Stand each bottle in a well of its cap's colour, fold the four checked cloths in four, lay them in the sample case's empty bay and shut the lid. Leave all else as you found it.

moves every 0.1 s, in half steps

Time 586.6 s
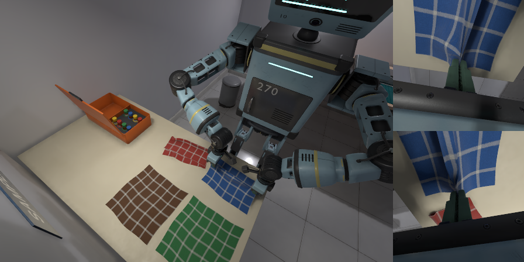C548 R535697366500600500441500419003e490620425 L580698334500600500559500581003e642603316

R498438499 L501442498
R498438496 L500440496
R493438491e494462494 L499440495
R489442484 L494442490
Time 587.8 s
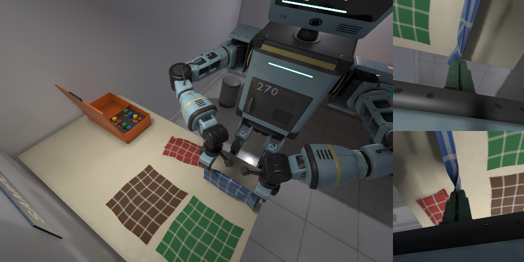C548 R524675349500600501445500417003e491608418 L571676319500600501555499584003e642592316

R492502490 L494502490498498499500
hold
hold
hold
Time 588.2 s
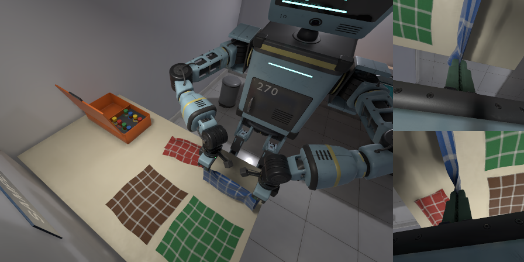C548 R523675349500600500445500417003e492608418 L570676318500600500554500584003e641592316

hold
hold
hold
hold
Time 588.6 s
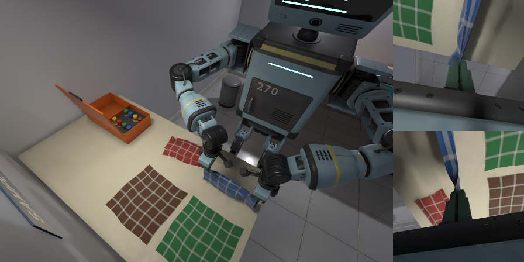C548 R523675349500600500445500417003e492608418 L570676318500600500554500584003e641592316

hold
hold
hold
hold
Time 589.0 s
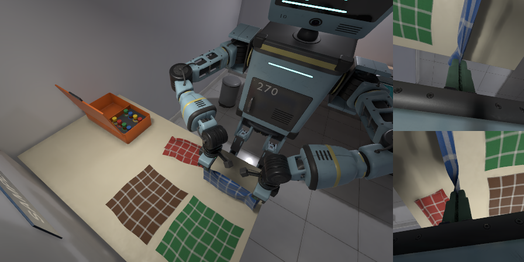C548 R523675349500600500445500417003e492608418 L570676318500600500554500584003e641592316

hold
hold
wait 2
R498504499 L501504498
R496510495 L496508495
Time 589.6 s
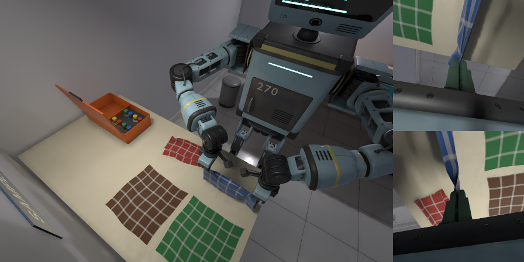C548 R523675348500600500445500417003e492608418 L570676318500600500554500584003e641592316

R493516489 L492516490
R493528489496498502500 L492526490496500502500
R496536491490498506500 L495536492490500506500
R504538505484500511500e492508514 L502538504482500510500
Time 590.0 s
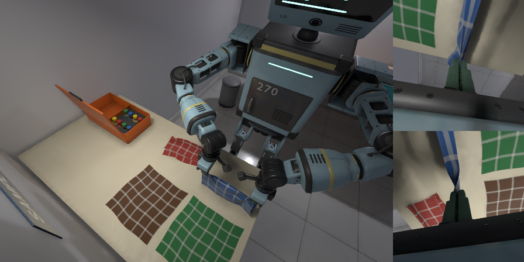C548 R522682346497600496445495417003e493611417 L569683316498600495554505584003e639595316

R512534519477500515500 L509534517477500515500
R517530526477500515500 L515530525477500515500
R519530527480500514500 L518530529480500514500
R519528527481500512500 L519528530483500513500
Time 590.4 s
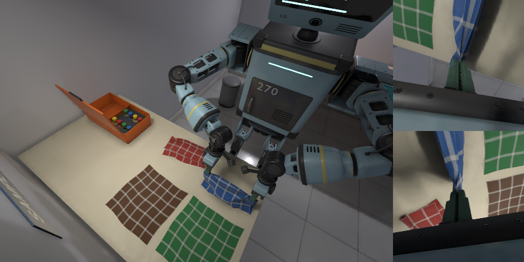C548 R525688351487598482446478419003e490613422 L572688321488597481553522582003e642595316

R519528530482498510500 L520528528484500511500
R519526530483498509500 L520526528482500510500e499514502
R519526530485500510500 L519526530482500510500
R521524531484500511500 L518524532484500511500
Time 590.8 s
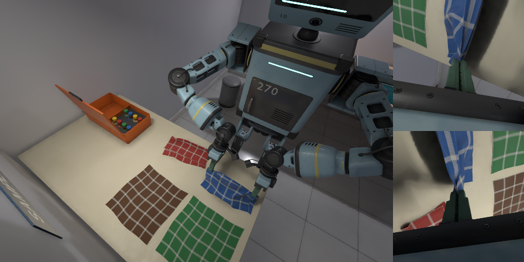C548 R530694358479593469449462423003e489618426 L576695328479592467550539577003e642599316

R521526531484500511500 L519526530485500510500
R519522530482500510500 L519524530484500511500
R520522533482500510500 L520522533484500511500
R522520534485500510500 L520522533482500510500
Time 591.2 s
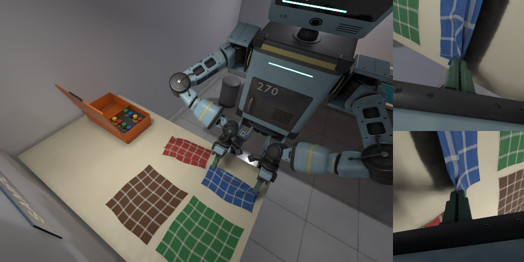C548 R534699365471586457453449428003e490625429 L581700335472586457547551572003e643607316

R523518532485500510500e510528503 L520520533483500509500e487538511
R521518531485500510500 L522516534485500510500e487536511
R520516533485500510500 L521514531487498511500e488538512
R519512530488500509500 L518514529488498509500e481530512
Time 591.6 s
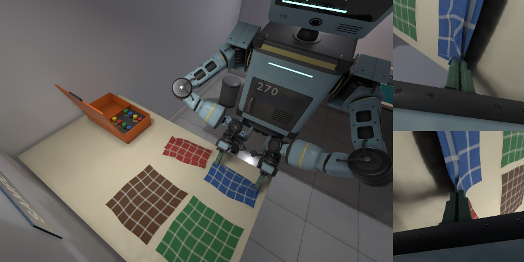C548 R539703372466579449457438434003e492631430 L586704342466578448542562566003e640615319

R516508524489500507500 L513510526490500506500e451500516
R511506516492500505500 L510506518492500505500e439480517
R507504511495500504500 L507504511495500501500e449480516
R505502508 L506504506497500501500e473490510
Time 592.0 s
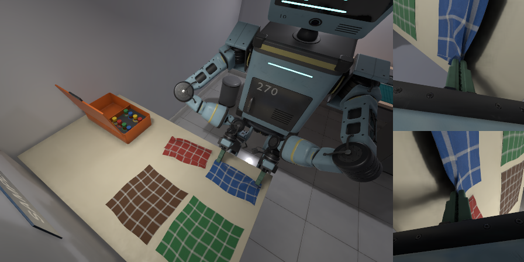C548 R541704375463575445459434437003e494636431 L587705345464575444541566563003e630614322

hold
hold
L500500500
hold
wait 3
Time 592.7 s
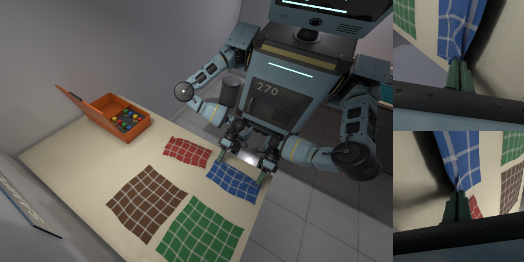C548 R542704376463575445459433437003e494636431 L588705346464575444541567563003e629614323

R500500500500500500523 L500500500500500500524
hold
hold
hold
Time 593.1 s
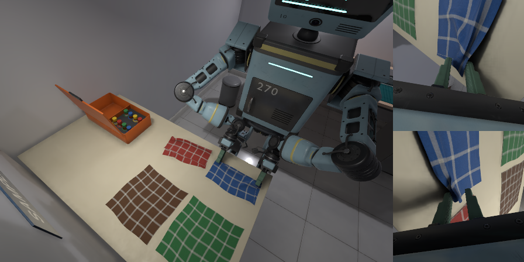C548 R542704376463575445459434437026e494636431 L588705346464575444541567563027e629614323

hold
R506492510 L502496504
R514482520500500500507 L506492510
R519468527501500498500 L511488516
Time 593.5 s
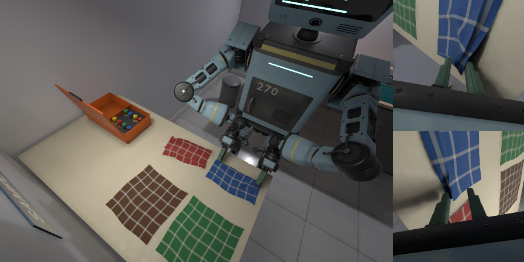C548 R544701379463575445459434437033e494636431 L589704347464575444541567563027e629613323

R519460527502502497504 L515484523
R514460515510510492500 L515480523
R509464501517518487503 L512476519500500500507
R507466488521520484500 L507474511504500498500
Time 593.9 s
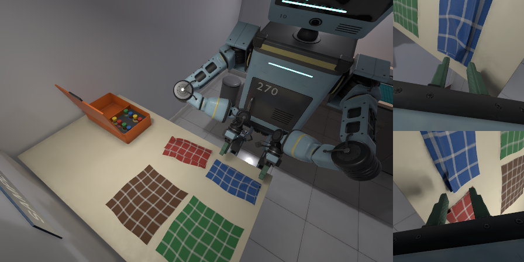C548 R546693381465582455449443436040e494635431 L592699351464575444541566563034e629613323

R510470483522520483504e505482475 L507476504508500495503
R512476479522520483500e509486473 L506478497510500492500
R513484478519522483500e511494477 L509478493512500491503
R513492482514524485500e513504482 L509478489514500492500
